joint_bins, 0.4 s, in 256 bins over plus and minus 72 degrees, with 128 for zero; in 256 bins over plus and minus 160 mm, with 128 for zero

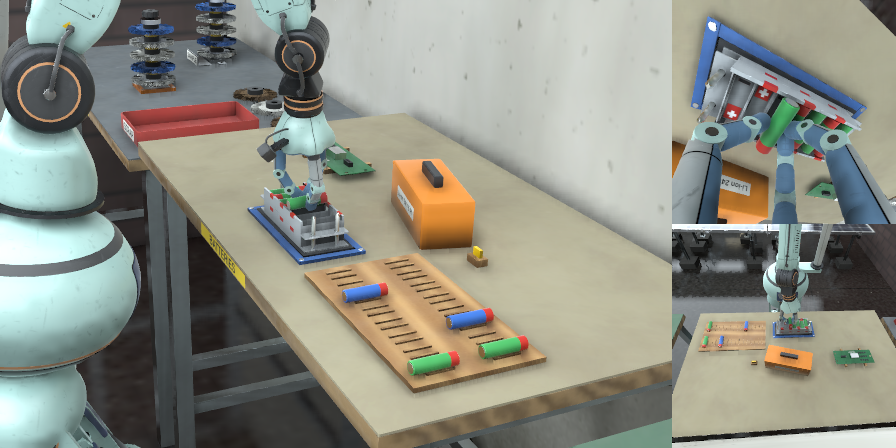R joints 6 16 132 27 23 -120, 360 -1 70, 9 15 -98, 1 99 15, 10, tips 0 -24 147, 6 5 146, -6 5 146. Torso joints 289. Base. Camera -205 -1324 629, 39 83 -39, 91 -42 2

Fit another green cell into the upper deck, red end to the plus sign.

128 132 122 119 136 137 1 128 123 130 133 132 132 123 132 131 128 128 128 128
